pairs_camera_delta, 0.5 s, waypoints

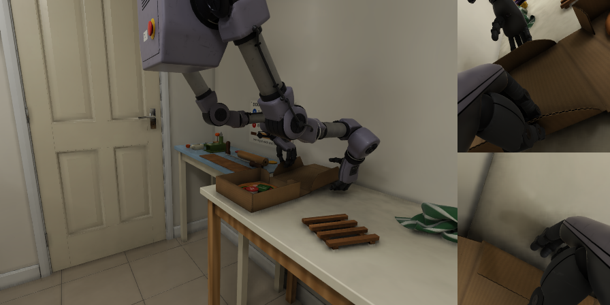R 433 81 1019, -29 10 95, 28 96 -2, 90, tips 15 -6 124, 25 99 125, 5 99 125, -15 99 122, -39 97 106. L 269 61 1195, 7 98 18, -66 -9 74, 0, tips 14 -37 124, 21 -48 123, 5 -51 125, -11 -53 122, -30 -56 109. Base. Camera 370, 2 -98 -22

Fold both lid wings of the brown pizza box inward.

R: position x=-15 y=-6 z=+26 grip=-1 thumb thumb_x=+0 thumb_y=+0 thumb_z=+0 index index_x=+0 index_y=+0 index_z=+0 middle middle_x=+0 middle_y=+0 middle_z=+0 ring ring_x=+0 ring_y=+0 ring_z=+0 little little_x=+0 little_y=+0 little_z=+0 | L: position x=-6 y=-17 z=-8 rotation rx=+2.9 ry=+0.2 rz=-3.3 thumb thumb_x=+8 thumb_y=-41 thumb_z=-24 index index_x=-1 index_y=+15 index_z=-9 middle middle_x=+0 middle_y=+11 middle_z=-6 ring ring_x=+1 ring_y=+8 ring_z=-4 little little_x=-1 little_y=+1 little_z=+0 | base forward=+0 left=+0 turn_left=+0.0
